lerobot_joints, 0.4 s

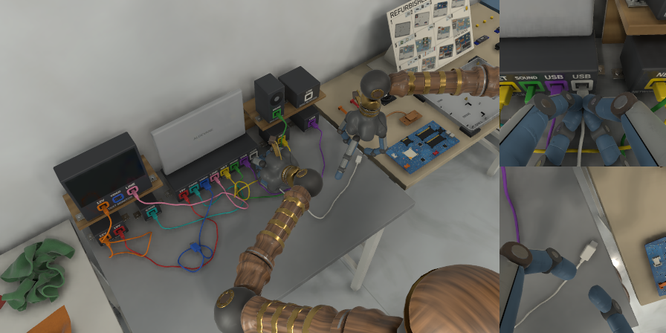R joints 50 71 -96 102 -110 88 34, 664 -228 70, 0 0 -100, -94 -34 0, 29, tips 0 -24 163, 146 0 157, 0 24 163, -146 0 157. L joints 37 51 -99 97 -4 -67 -149, 827 53 44, 84 -1 -55, 37 -72 58, 6, tips 0 13 179, 12 0 179, 1 -13 179, -13 1 179. Torso joints 352. Base. Camera 87 530 1184, 52 -30 -80, -56 -83 -5
{"right_j1.pos": 49.8, "right_j2.pos": 71.3, "right_j3.pos": -96.1, "right_j4.pos": 102.4, "right_j5.pos": -109.8, "right_j6.pos": 88.2, "right_j7.pos": 33.8, "right_grip.pos": 15, "right_thumb_x.pos": 0.0, "right_thumb_y.pos": -24.2, "right_thumb_z.pos": 162.8, "right_index_x.pos": 146.2, "right_index_y.pos": 0.0, "right_index_z.pos": 157.2, "right_middle_x.pos": 0.2, "right_middle_y.pos": 24.2, "right_middle_z.pos": 162.5, "right_ring_x.pos": -145.9, "right_ring_y.pos": -0.2, "right_ring_z.pos": 157.5, "left_j1.pos": 36.6, "left_j2.pos": 51.4, "left_j3.pos": -98.9, "left_j4.pos": 97.3, "left_j5.pos": -4.4, "left_j6.pos": -67.2, "left_j7.pos": -148.6, "left_grip.pos": 3, "left_thumb_x.pos": 0.0, "left_thumb_y.pos": 12.6, "left_thumb_z.pos": 179.2, "left_index_x.pos": 12.4, "left_index_y.pos": 0.0, "left_index_z.pos": 179.4, "left_middle_x.pos": 0.6, "left_middle_y.pos": -12.7, "left_middle_z.pos": 179.1, "left_ring_x.pos": -12.7, "left_ring_y.pos": 0.6, "left_ring_z.pos": 179.1, "t1.pos": 351.8, "forward.pos": 0.0, "left.pos": 0.0, "turn_left.pos": 0.0}

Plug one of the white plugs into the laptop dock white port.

{"right_j1.pos": 49.8, "right_j2.pos": 71.3, "right_j3.pos": -96.0, "right_j4.pos": 102.4, "right_j5.pos": -109.8, "right_j6.pos": 88.2, "right_j7.pos": 33.8, "right_grip.pos": 15, "right_thumb_x.pos": 0.0, "right_thumb_y.pos": -23.9, "right_thumb_z.pos": 162.9, "right_index_x.pos": 146.2, "right_index_y.pos": 0.0, "right_index_z.pos": 157.9, "right_middle_x.pos": 0.2, "right_middle_y.pos": 24.4, "right_middle_z.pos": 162.7, "right_ring_x.pos": -145.3, "right_ring_y.pos": -0.2, "right_ring_z.pos": 158.1, "left_j1.pos": 36.2, "left_j2.pos": 51.4, "left_j3.pos": -98.8, "left_j4.pos": 96.5, "left_j5.pos": -4.4, "left_j6.pos": -66.7, "left_j7.pos": -148.5, "left_grip.pos": 0, "left_thumb_x.pos": 0.0, "left_thumb_y.pos": 11.7, "left_thumb_z.pos": 178.8, "left_index_x.pos": 11.5, "left_index_y.pos": -0.1, "left_index_z.pos": 179.0, "left_middle_x.pos": -12.4, "left_middle_y.pos": 5.3, "left_middle_z.pos": 167.1, "left_ring_x.pos": 5.7, "left_ring_y.pos": -11.3, "left_ring_z.pos": 167.1, "t1.pos": 351.8, "forward.pos": 0.0, "left.pos": -0.1, "turn_left.pos": 0.0}
